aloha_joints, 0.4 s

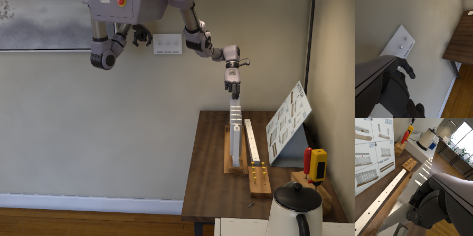R joints 35 -12 34 -25 -106 158, 467 -226 212, -2 -1 -100, -84 -55 3, 5, tips 15 36 124, 21 56 125, 5 56 125, -12 43 56, -28 40 51. L joints -3 3 139 0 -106 0, 371 286 430, -12 4 -99, -99 0 12, 36, tips 16 -12 113, 24 -81 115, 5 -44 74, -11 -40 66, -27 -38 59. Torso joints 795. Base. Camera -1165 -1132 853, 73 57 -37, 60 -80 -3
[-0.044, 0.051, 2.421, 0.008, -1.856, 0.005, 0.37, 0.016, -0.012, 0.113, 0.024, -0.081, 0.115, 0.005, -0.044, 0.074, -0.011, -0.040, 0.066, -0.027, -0.038, 0.059, 0.618, -0.209, 0.598, -0.431, -1.858, 2.754, 0.05, 0.015, 0.036, 0.124, 0.021, 0.056, 0.125, 0.005, 0.056, 0.125, -0.012, 0.043, 0.056, -0.028, 0.040, 0.051, 0.795, 0.000, 0.000, 0.000]

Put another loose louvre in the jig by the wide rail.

[-0.045, 0.052, 2.422, 0.009, -1.856, 0.005, 0.37, 0.015, -0.012, 0.113, 0.024, -0.081, 0.115, 0.005, -0.044, 0.074, -0.011, -0.041, 0.066, -0.027, -0.038, 0.059, 0.630, -0.205, 0.564, -0.422, -1.848, 2.769, 0.00, 0.016, 0.055, 0.117, 0.020, 0.045, 0.120, 0.005, 0.046, 0.120, -0.012, 0.042, 0.056, -0.027, 0.040, 0.051, 0.795, 0.000, 0.000, 0.000]
